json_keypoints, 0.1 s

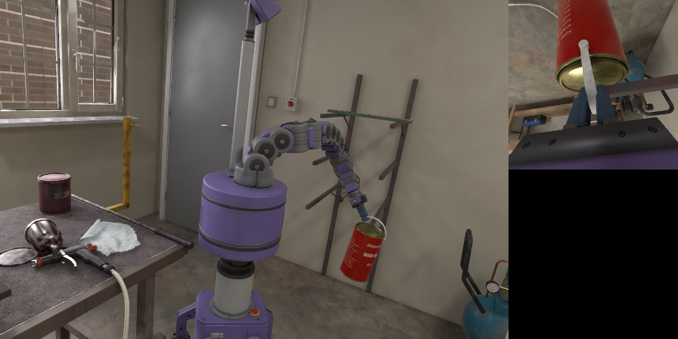R 671 202 762, 44 -36 -82, 62 78 -1, 15. Base. Camera -198 -1265 1351, 17 95 -24, 98 -15 11
{"arm": {"points": [618.0, 245.1, 860.1, 660.1, 187.9, 761.8, 682.1, 215.5, 761.5]}, "base": [0.0, 0.0, 0.000]}

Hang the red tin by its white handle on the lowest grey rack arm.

{"arm": {"points": [636.9, 268.0, 860.1, 684.2, 217.2, 761.7, 697.3, 233.7, 761.7]}, "base": [0.1, 0.0, 0.000]}
